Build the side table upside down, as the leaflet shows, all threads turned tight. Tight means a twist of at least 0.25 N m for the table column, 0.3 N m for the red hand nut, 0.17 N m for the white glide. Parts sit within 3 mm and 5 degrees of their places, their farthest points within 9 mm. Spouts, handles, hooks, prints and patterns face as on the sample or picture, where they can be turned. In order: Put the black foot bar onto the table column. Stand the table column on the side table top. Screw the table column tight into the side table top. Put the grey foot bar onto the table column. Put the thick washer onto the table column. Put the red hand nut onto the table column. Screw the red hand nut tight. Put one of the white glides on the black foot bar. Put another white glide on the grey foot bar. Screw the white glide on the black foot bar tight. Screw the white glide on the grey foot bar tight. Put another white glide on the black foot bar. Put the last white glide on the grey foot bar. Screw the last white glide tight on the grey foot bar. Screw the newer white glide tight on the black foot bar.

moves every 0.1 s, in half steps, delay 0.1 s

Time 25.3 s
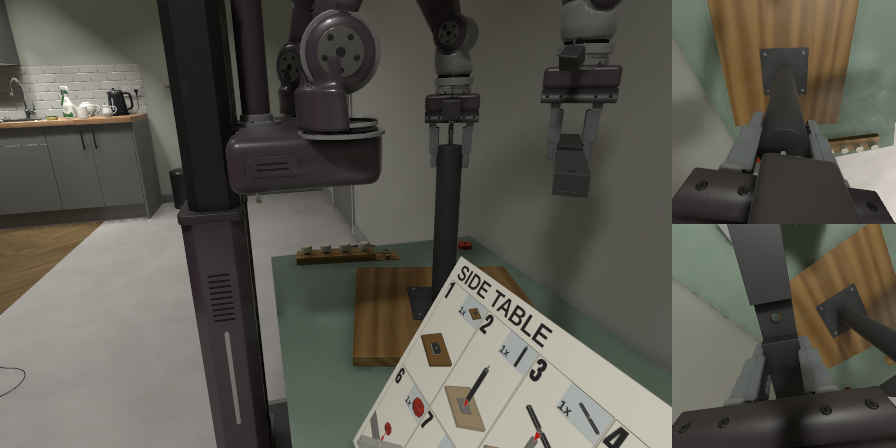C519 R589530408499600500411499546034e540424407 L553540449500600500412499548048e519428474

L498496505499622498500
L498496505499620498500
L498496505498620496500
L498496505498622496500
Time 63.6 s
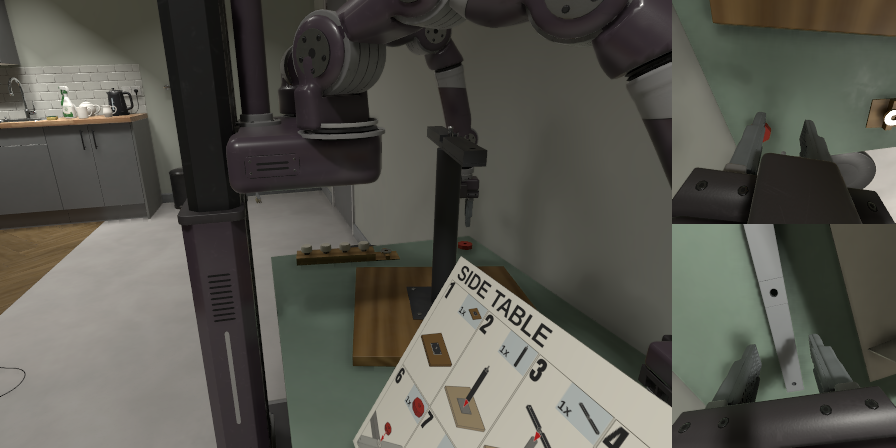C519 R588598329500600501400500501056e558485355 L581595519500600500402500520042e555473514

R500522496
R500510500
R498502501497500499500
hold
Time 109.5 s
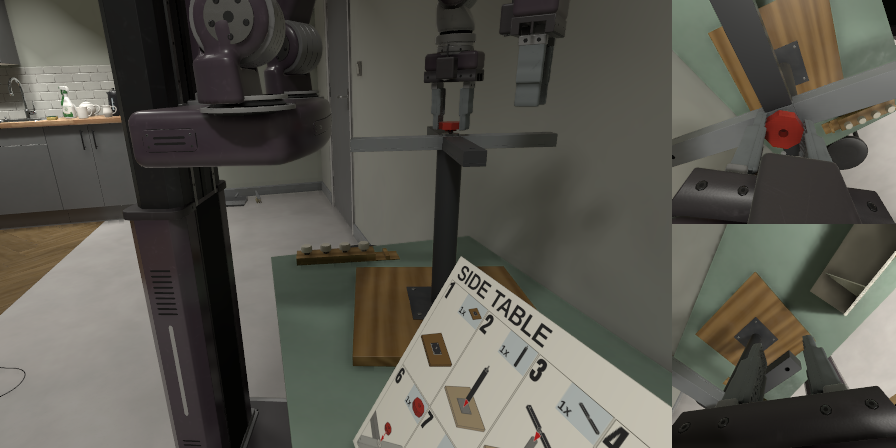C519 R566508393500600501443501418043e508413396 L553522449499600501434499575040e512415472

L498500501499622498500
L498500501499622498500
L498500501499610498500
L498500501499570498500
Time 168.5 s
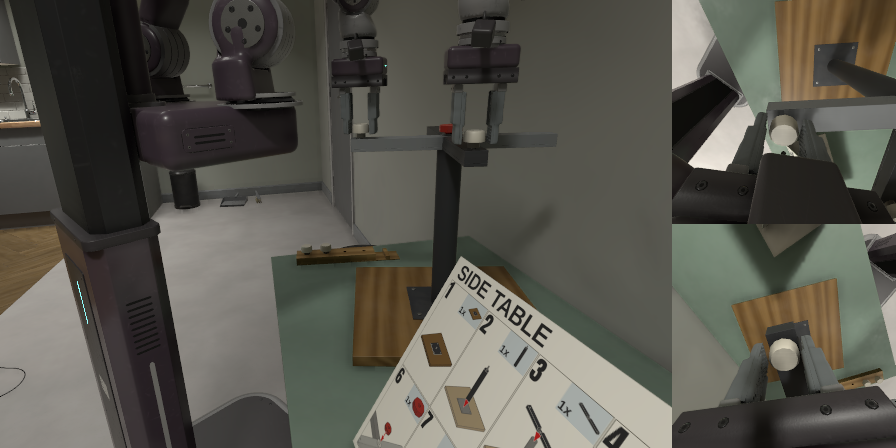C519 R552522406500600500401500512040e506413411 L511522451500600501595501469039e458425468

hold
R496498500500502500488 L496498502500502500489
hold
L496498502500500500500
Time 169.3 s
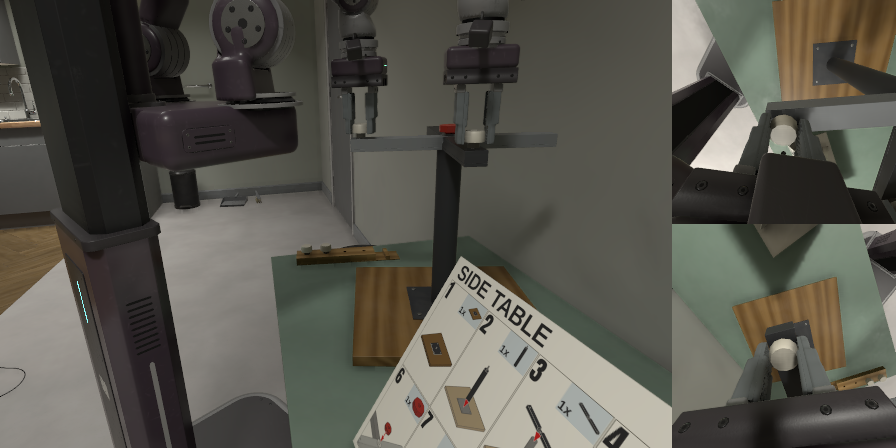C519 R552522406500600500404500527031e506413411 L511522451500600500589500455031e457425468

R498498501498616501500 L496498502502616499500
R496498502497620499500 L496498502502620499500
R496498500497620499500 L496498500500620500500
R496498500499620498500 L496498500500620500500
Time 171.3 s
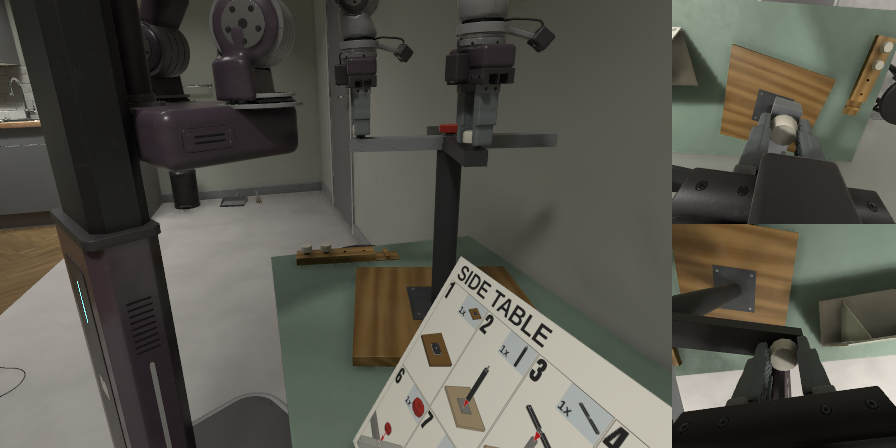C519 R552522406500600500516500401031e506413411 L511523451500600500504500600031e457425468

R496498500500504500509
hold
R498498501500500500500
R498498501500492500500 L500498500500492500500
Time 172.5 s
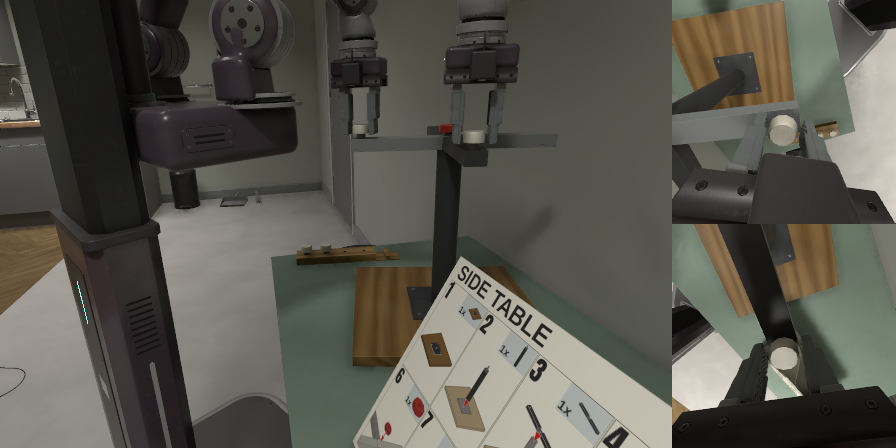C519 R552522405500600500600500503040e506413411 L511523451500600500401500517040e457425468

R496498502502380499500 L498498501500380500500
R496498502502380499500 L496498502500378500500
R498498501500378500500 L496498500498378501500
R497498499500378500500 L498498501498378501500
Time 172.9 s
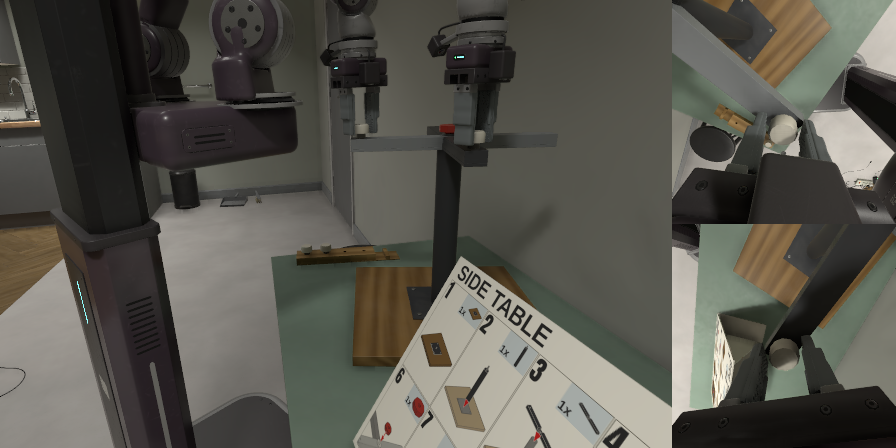C519 R552522406501600500561500579040e506413411 L511523451500600500425500434040e457425468

R497498499501378502500 L498498501498378501500
R498498501501378502500 L498498501500380500500
R498498501500380500500 L498500501500380500500
R498498501502378499500 L498500501498378501500
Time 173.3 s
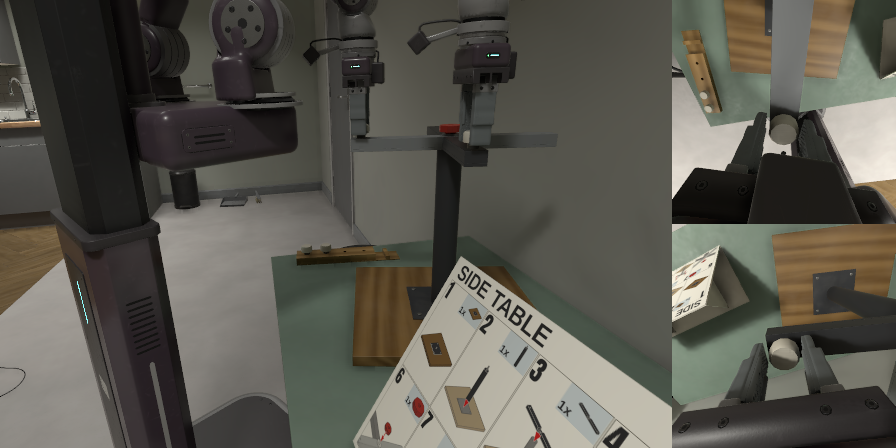C519 R552522406500600499476501597040e506413411 L511523451500600501504501400040e457425468

R496498502502380499500 L497498499498380501500
R496498502500380500500 L497498499498380501500
R497498499500380500500 L498498501500380500500
R498498501500388500500 L496498502500386500500
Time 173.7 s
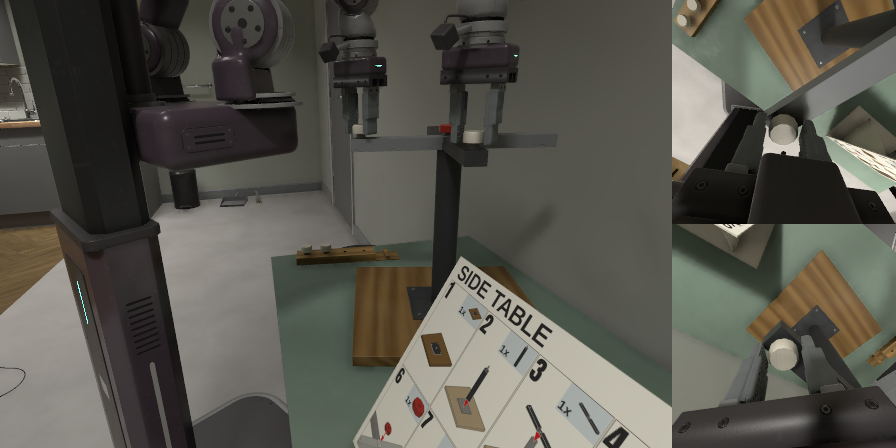C519 R552522406500600500410500543040e506413411 L511523451500600500580500440040e457425468

R498498501500428500500 L496498502500428500500
R498498501500472500500 L498500501500472500500
hold
L497498499
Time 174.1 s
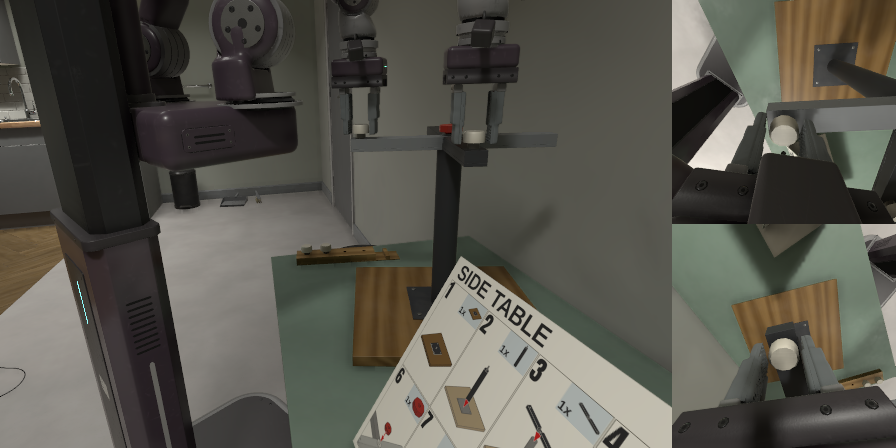C519 R552522406500600500401500512040e506413411 L511523451500600501595500469040e458425468

R496498500500500500488 L496498500499502498488
hold
hold
R498498501
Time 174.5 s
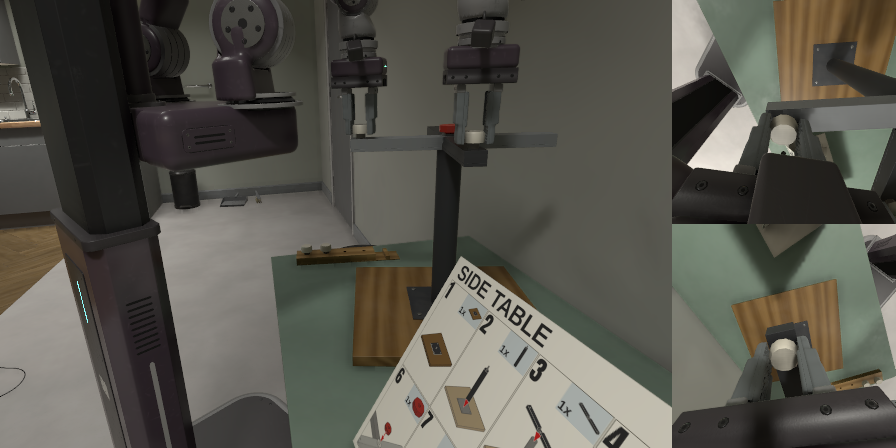C519 R552522405500600500401500512031e506413411 L511523451500600500595500468031e457425468

R498498501500508500500 L496498502500508500500
R498498501500548500500 L496498502500546500500
R498498501499590498500 L496498502500588500500
R496498502497610499500 L496498502500610500500
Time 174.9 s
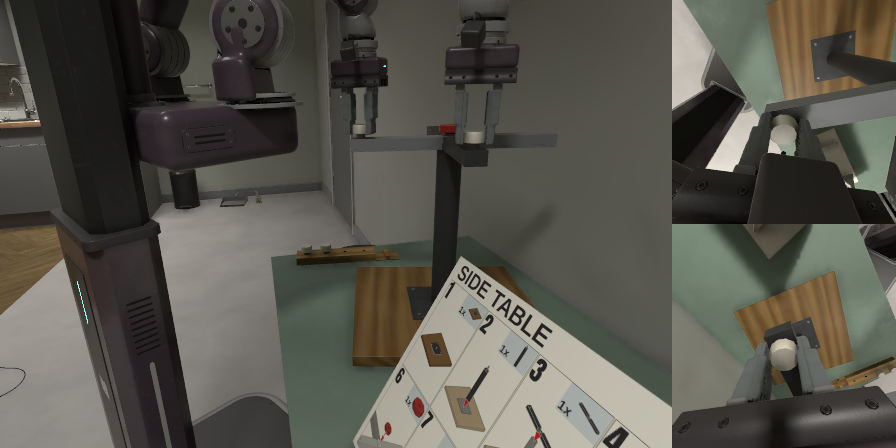C519 R552522406500600500410500544031e506413411 L511523451500600500580500439031e457425468

R496498502498612501500 L498498501502614499500
R498498501499614498500 L498498501502616499500
R497498499499614498500 L498498501500614500500
R497498499498614501500 L498498501500614500500
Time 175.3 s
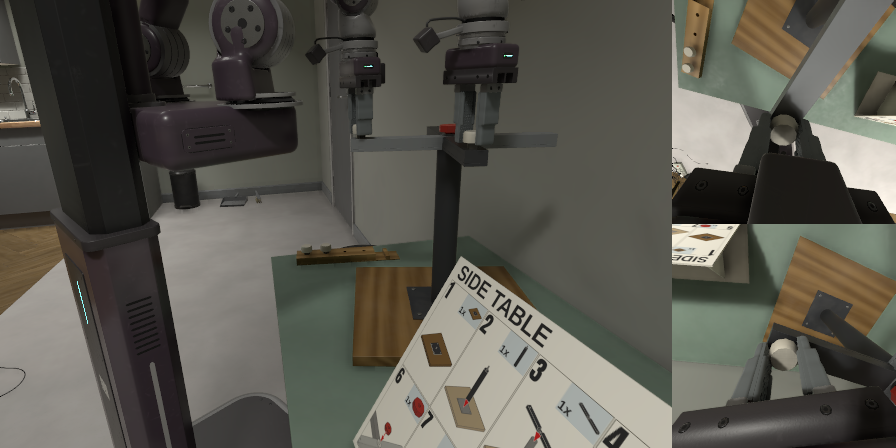C519 R552522406500600500473500596031e506413411 L511523451500600500507500400031e457425468

R498498501498612501500 L498498501502614499500
R498498501497614499500 L497498499502614499500
R497498499497614499500 L497498499502614499500
R497498499498616501500 L498498501501614497500
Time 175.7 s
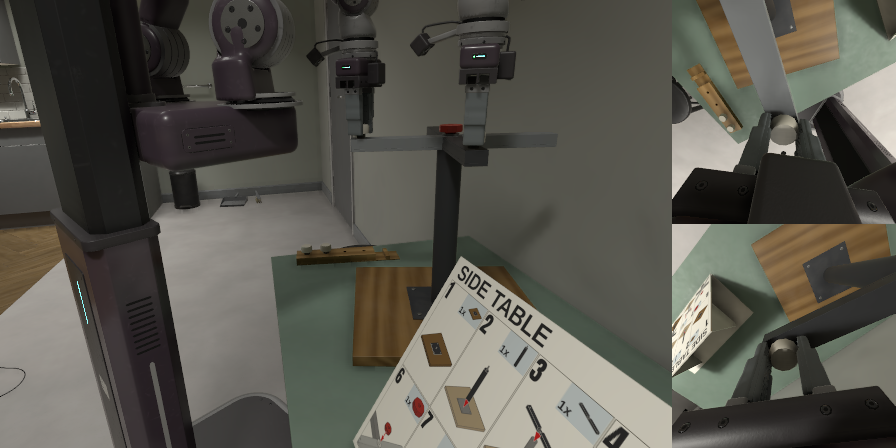C519 R552522406500600500553500585031e506413411 L511523451500600500431500427031e458425468

R497498499498616501500 L498498501501616497500
R497498499498614501500 L497498499502616499500
R496498500498614501500 L497498499502614499500
R496498500498616501500 L496498500501614497500
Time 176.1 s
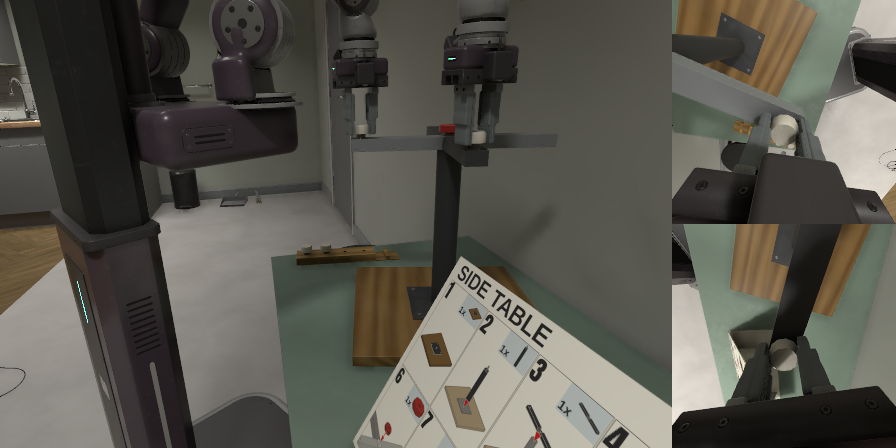C519 R552522406500600501596499528031e506413411 L511523451499600500400499492031e458425468

R496498500498616501500 L496498500501616497500
R496498500498612501500 L496498500502614499500
R496498500498614501500 L496498500502616499500
R496498500498614501500 L496498500499612498500
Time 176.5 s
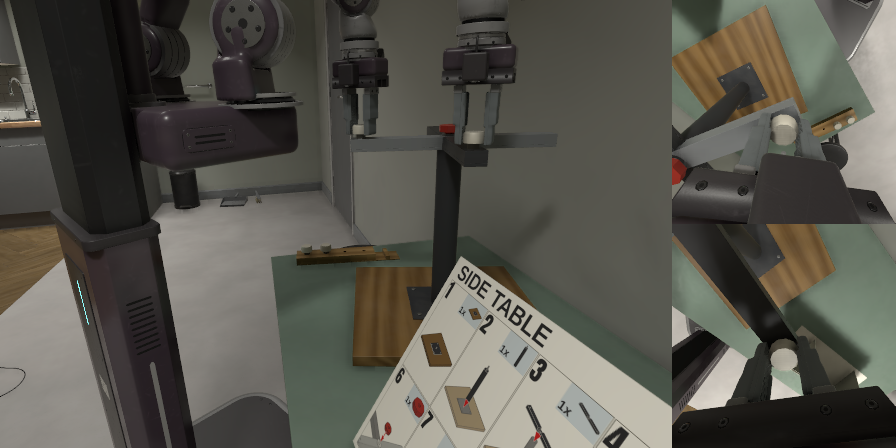C519 R552522406501600500578500438031e506413411 L511523451500600500436500577031e458425468

R497498499498608501500 L496498500500606500500
R497498499498566501500 L496498500502566499500
R497498499500526500500 L496498500500528500500
hold
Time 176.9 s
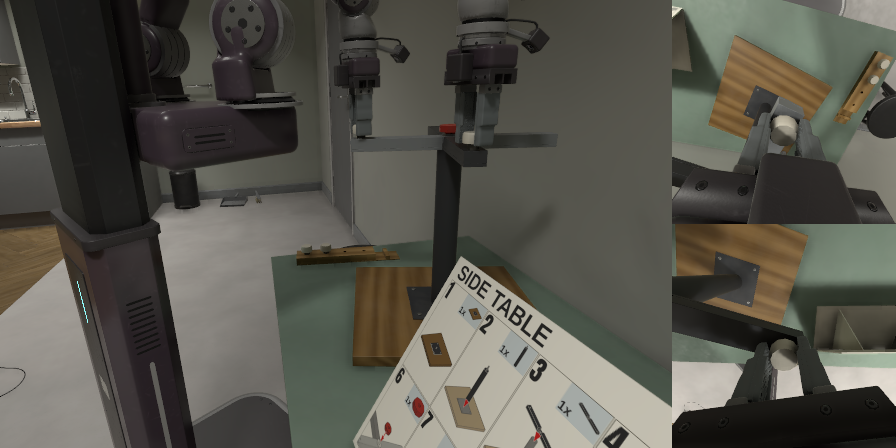C519 R552522406500600500538500408031e506414411 L511523451500600500481499598031e458425468

hold
R498496501500510500504
R498496501500516500500
R498498501499514498500
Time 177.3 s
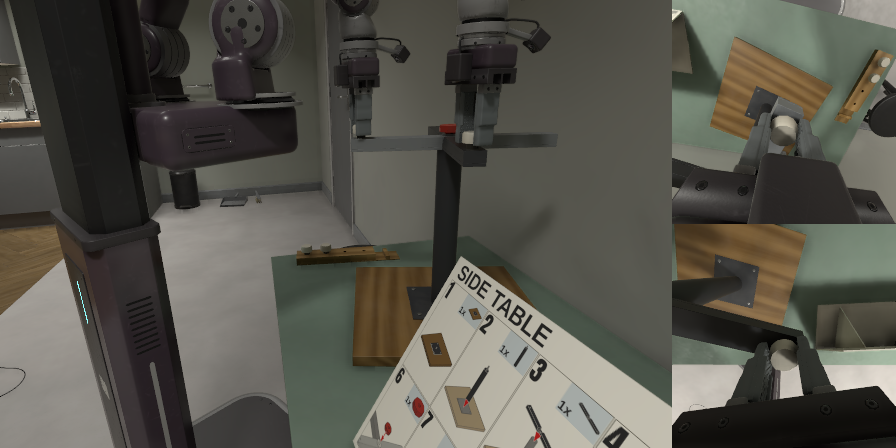C519 R552522406500600500534500406031e506413411 L511523451500600500481500598031e458425468

hold
hold
R499498498500502500500
hold
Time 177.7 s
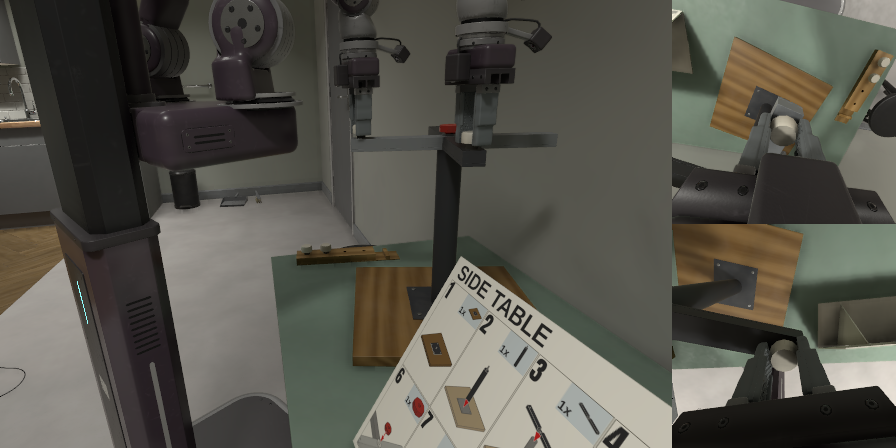C519 R552522406500600500532500405030e506413411 L511523451500600500481500598031e458425468

hold
R497498499500502500516 L496498502499502498516
hold
L498498501500500500500
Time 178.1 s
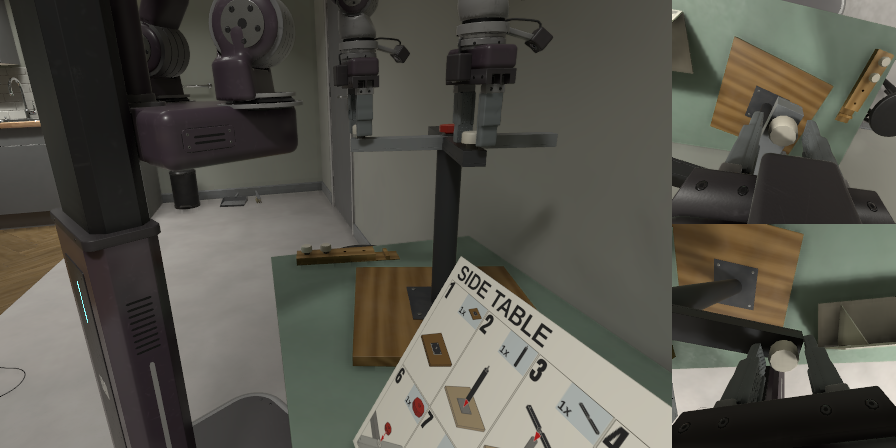C519 R552522405500600500532500405046e506414411 L511523451500600500482500598047e457425468

hold
R498494501 L498496501
R498484501 L497484499
R496470502500498500500 L496468500499500498500
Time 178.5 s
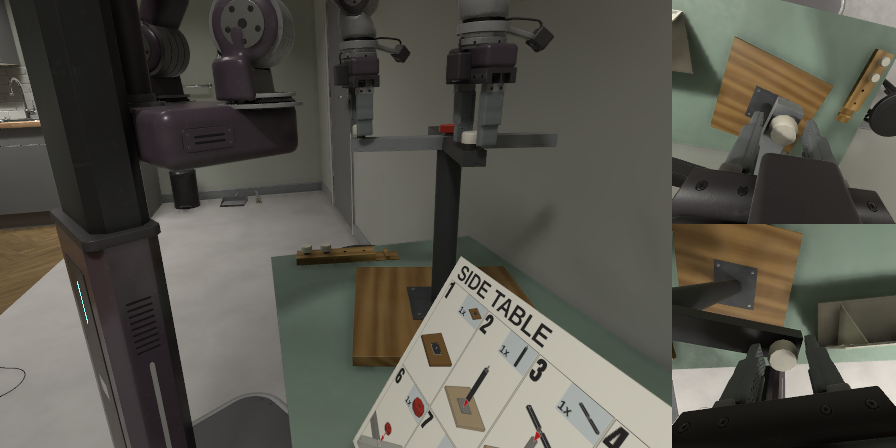C519 R552521405500600500531500405046e505413411 L511522451500600500481500598047e457424468

R496452502 L496450502
R495440504 L494444507500494500500
R490448513 L485460531500476500500
R487466521500500500496 L476488559500454500496
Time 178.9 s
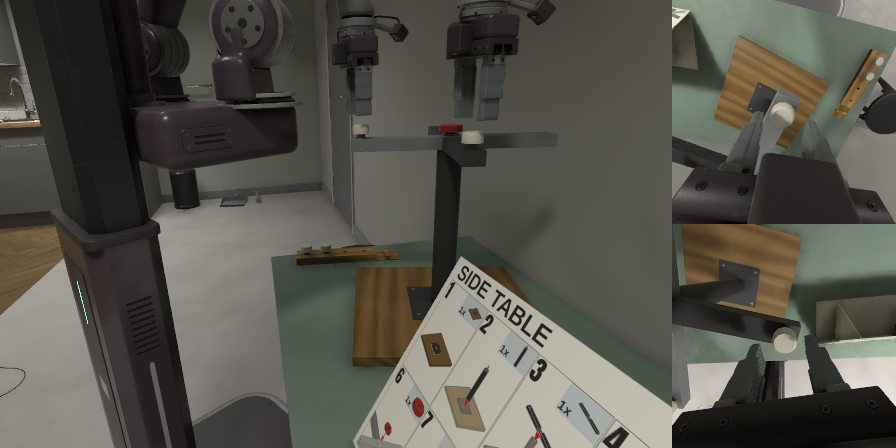C519 R551510407500600500532500405046e499409412 L510512454501600500474500597047e452419471

R488482523 L468520586498426501500
R492492517 L466546602498406501500
L470570601501398502500
R498498501 L473588593501396502500
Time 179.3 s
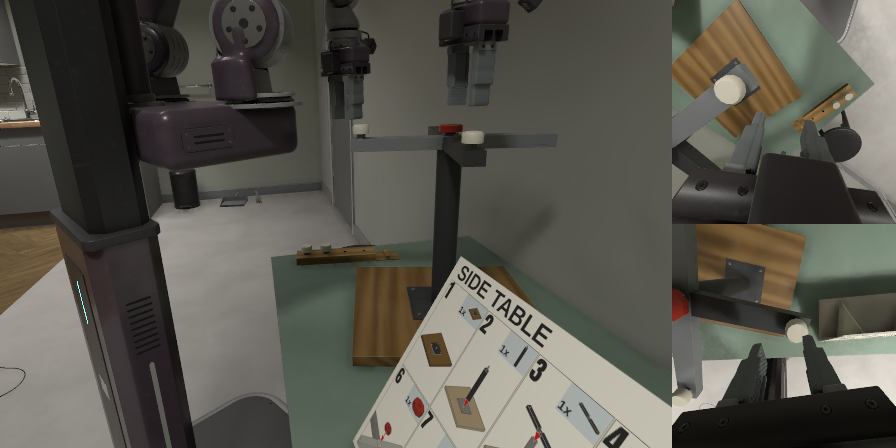C519 R550508410500600500532500405042e496408413 L504521473501600499422501563043e451419479

L474600584501398502500
L473604582502400499500
L474604579502404499500
L474606579502402499500
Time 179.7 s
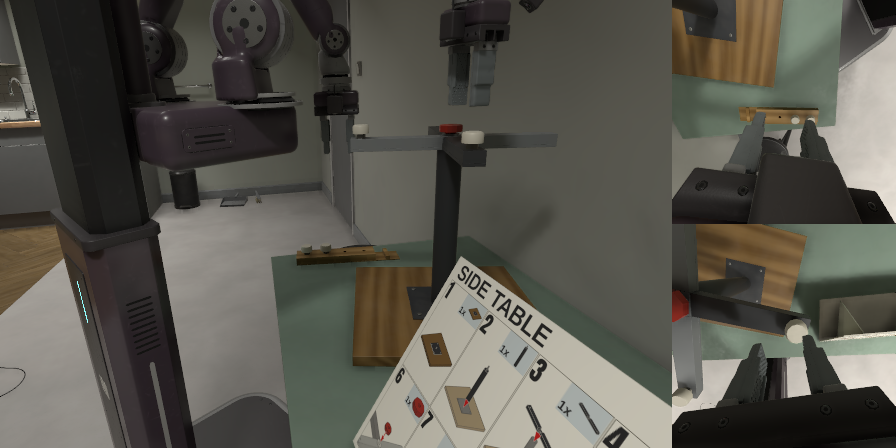C519 R550508410500600500532500405042e496408413 L499542490500600499400500495043e459428488

L476606579500402500500
L476606579500402500500
L476606579502402499500
L475606577502402499500
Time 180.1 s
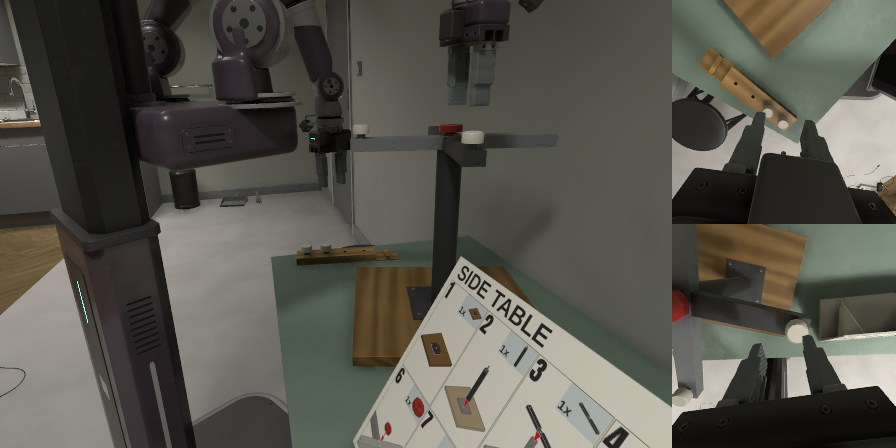C519 R550508410500600500532500405042e496408413 L494565507500600499429499430043e467444500

L476606574501404497500
L477604571501408497500
L482594563502420499500
L485580550502438499500
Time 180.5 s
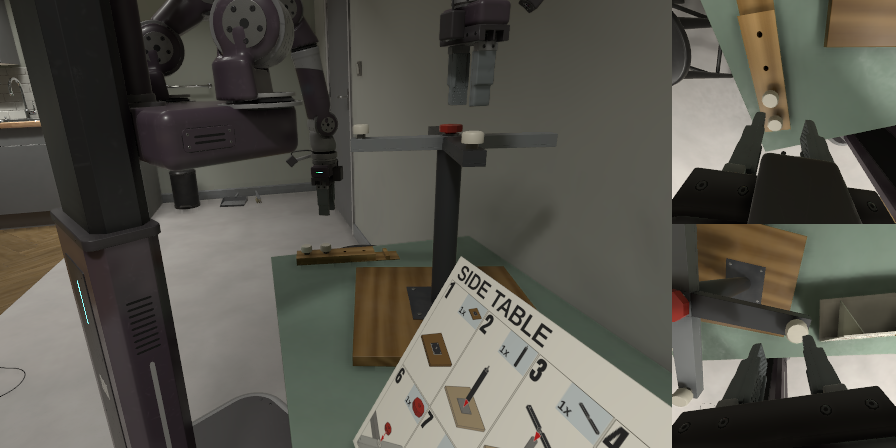C519 R550508410500600500532500405042e496408413 L490586521500600499487499401043e470463513

L490564531502460499500
L493550514502480499500
L498532505
L498516501
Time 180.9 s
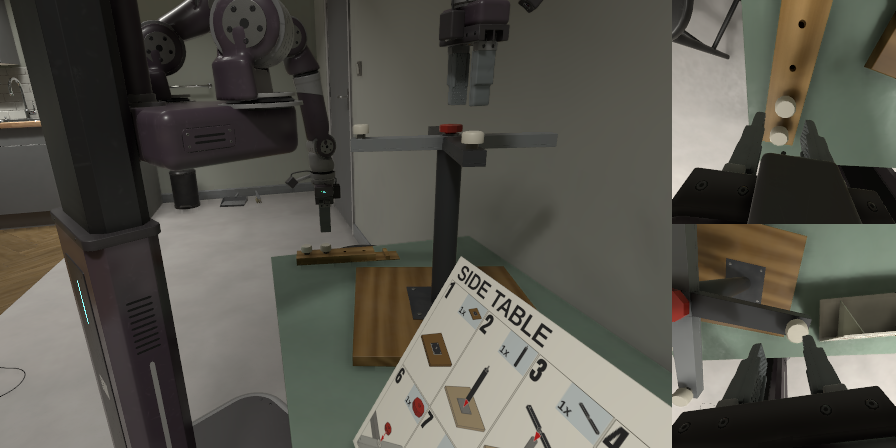C519 R550508410500600500532500405042e496408413 L489597526500600500506500400043e471474517

L497506499
hold
hold
L500498500
L500500500
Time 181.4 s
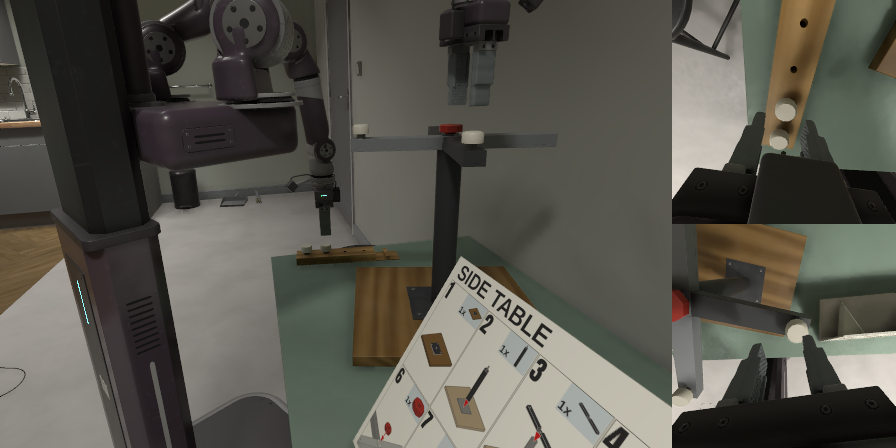C519 R550508410500600500532500405042e496408413 L489598526500600500506500400043e471475516

L497508497
L496522495
L496540495
L497550497
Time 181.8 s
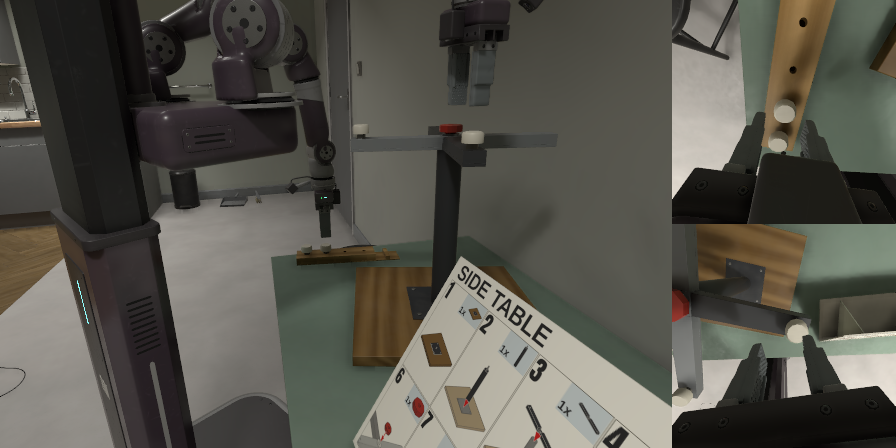C519 R550508410500600500532500405042e496408413 L489602525500600500506500400043e471479516

L497546499
L498536501499498498500
L498522501
L498512501
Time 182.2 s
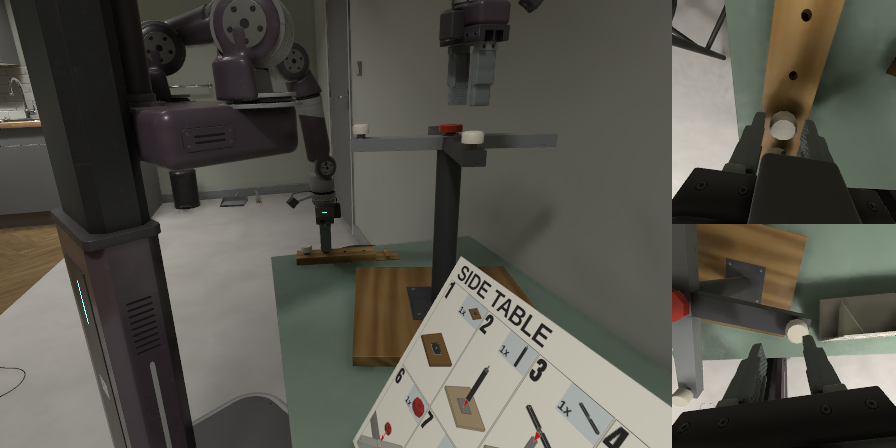C519 R550508410500600500532500405042e496408413 L489611525500600500507500400043e471488517

hold
hold
hold
L497498499500500500483
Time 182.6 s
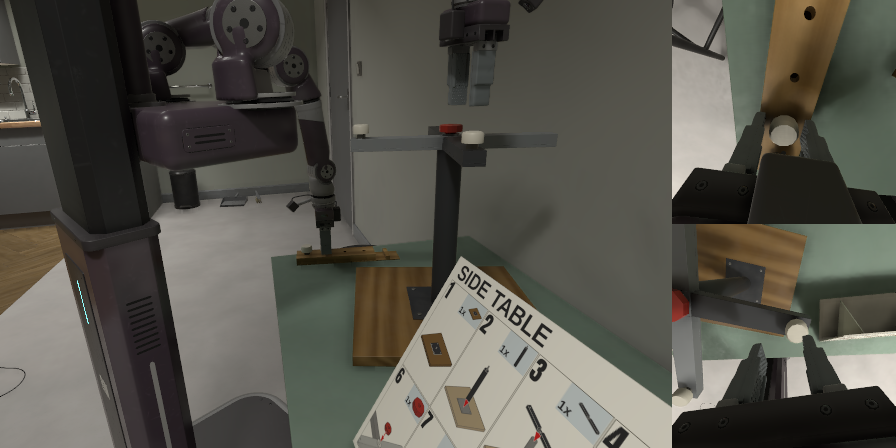C519 R550508410500600500532500405042e496408413 L489612525500600500507500400043e471488517

hold
hold
hold
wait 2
R491500510500488500500 L500486500
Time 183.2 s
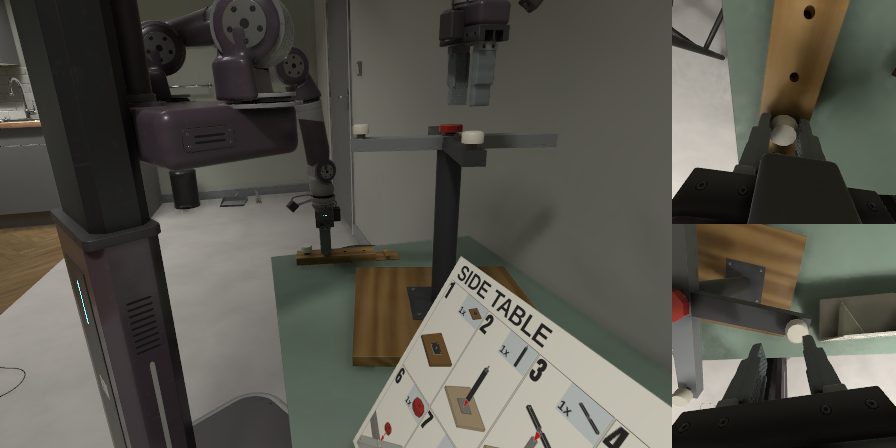C519 R550508410500600500532500405042e496408413 L489612525500600500507500400031e471488516

R486502524500472500500 L500468500
R476506544500446500500 L498440501
R467508563500424500500 L497414503
R460510577502406499500 L501392517
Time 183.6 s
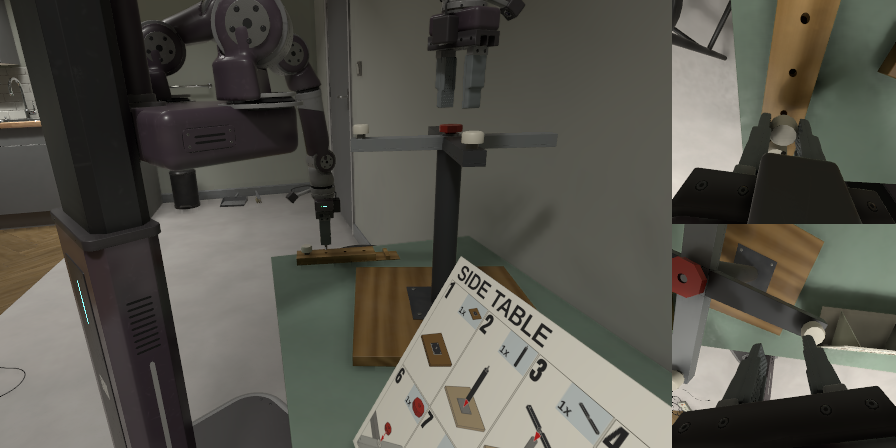C519 R546510419500600499564500423042e494407416 L489601525501600500507500400031e471477516

R457512585502396499500 L501384532
R457514585503392501500 L504388553501498502500
R457512585503390501500 L507398569
R459512586503390501500 L508408582
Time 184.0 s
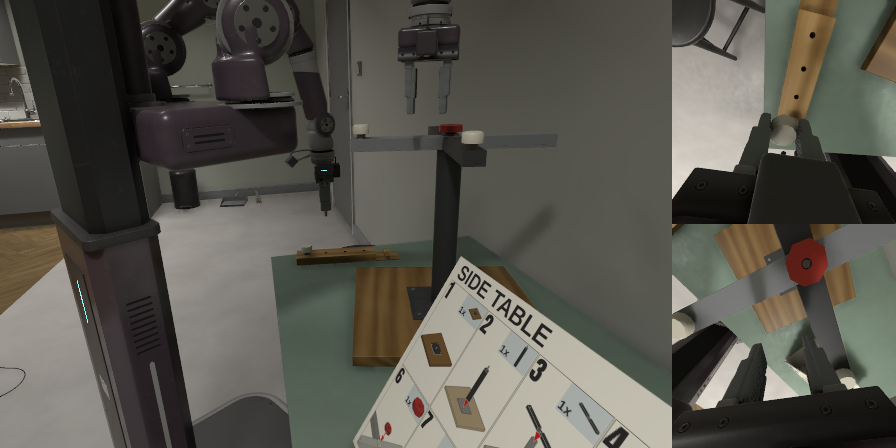C519 R538513437500600499599500490042e491407421 L490578535501600500508500400031e465457520

R457514585503390501500 L508416588
R456518583503390501500 L508428582
R457520580501390502500 L507442569500502500500
R457524580502390504500 L506456554
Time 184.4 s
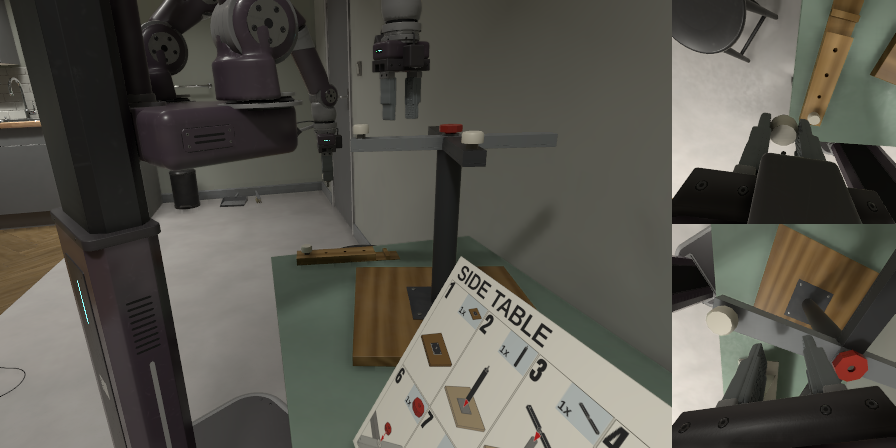C519 R529517454501600498576500565042e490409429 L492562552500600500507500400031e460449526

R456530578503390503500 L504468540
R454540575503390503500 L502480523
R454548569503390503500 L500488511
R452558565503390503500 L500494504
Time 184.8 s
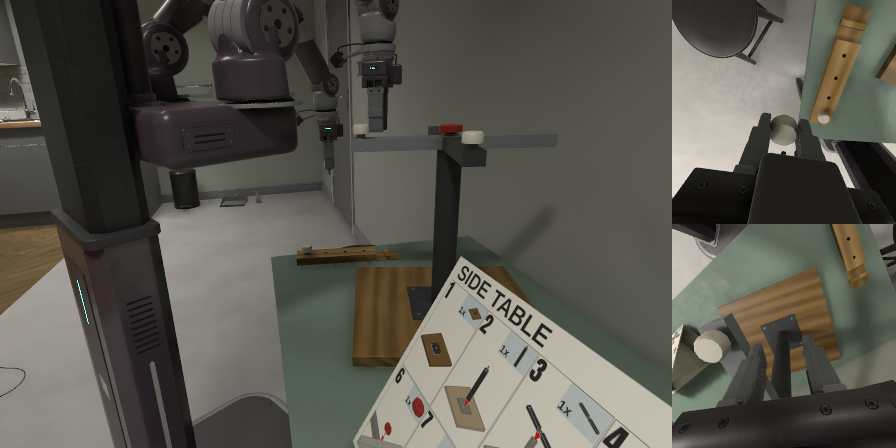C519 R520525471500600499506501600042e492413440 L493558558500600500507500400031e458448528

R451566561503390501500
R450570559503390501500
R449574558502390504500
R449578558502390504500
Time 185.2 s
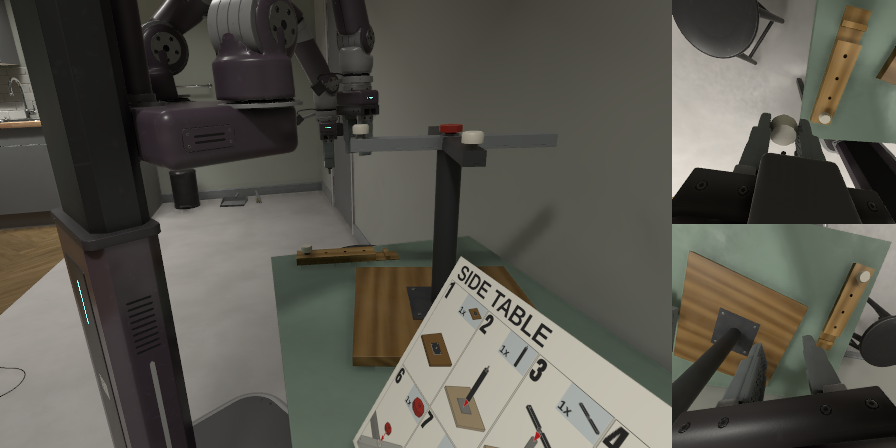C519 R510540484500600498431501573042e493423455 L493558558500600500507500400031e458448528

R449580558503390503500
R448580560503390501500
R448582560503390501500
R446582561503390503500
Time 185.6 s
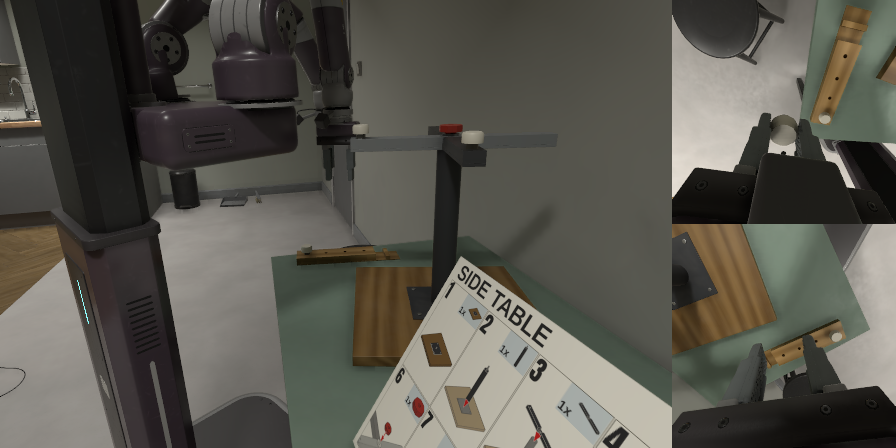C519 R499558497501600498400501501042e489437471 L493558558500600500507500400031e458448528

R446582561503390503500
R446586561503390501500
R446586561503390501500
R444586562502392504500
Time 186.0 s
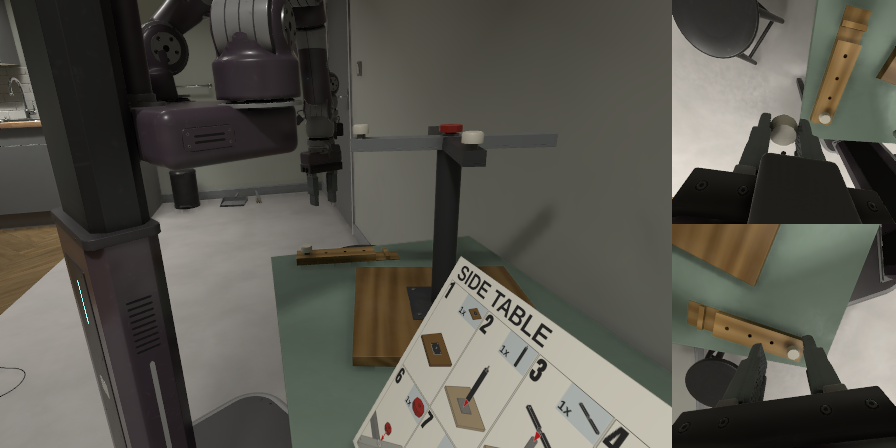C519 R488576510501600499430500429042e482455483 L493558558500600500507500400031e458448528

R446584561502394504500
R452574554503404503500
R460562544503420501500
R472552530503446501500
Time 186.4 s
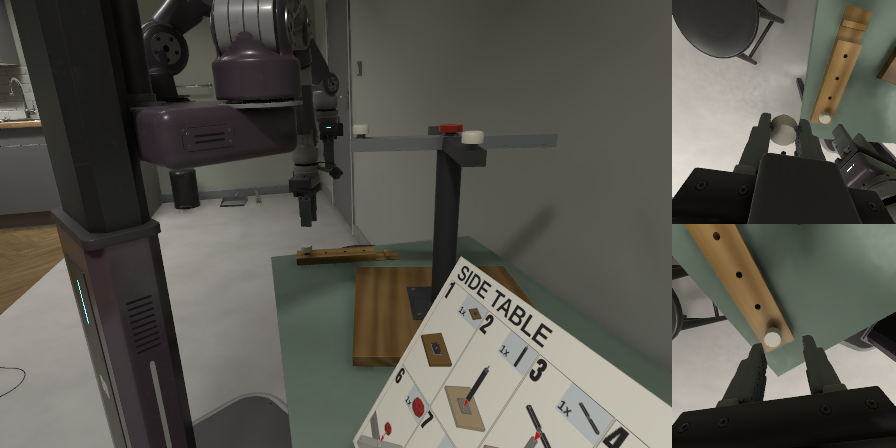C519 R477591522500600498492498400042e475474489 L493558558500600500507500400031e458448528

R484544518503468501500
R492528508
R498516501503496501500
hold
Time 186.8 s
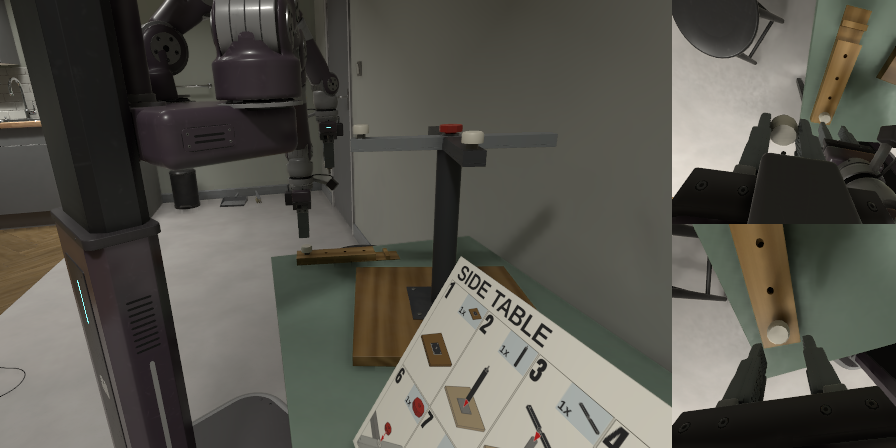C519 R475598525500600499507499400042e473481490 L493558558500600500507500400031e458448528

hold
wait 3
R503500497 L500498496
L502498495
R502498495
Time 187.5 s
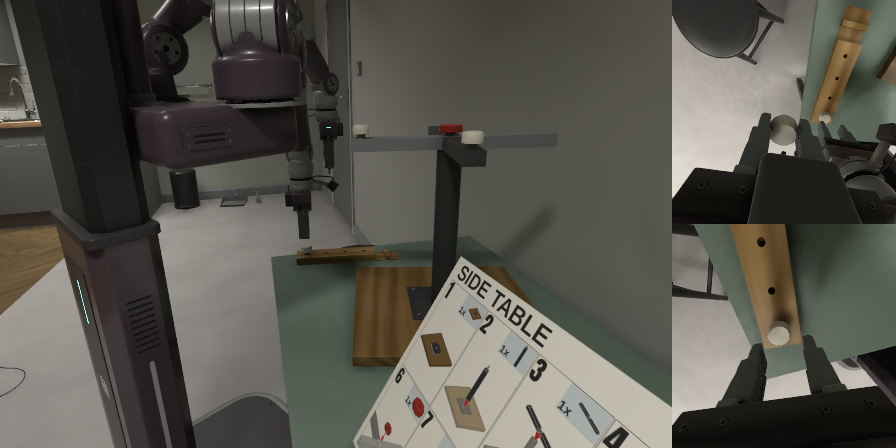C519 R476599524500600499507499400042e474482490 L493558558500600500507500400031e458448528

hold
R499498498
R500500500
R500506504
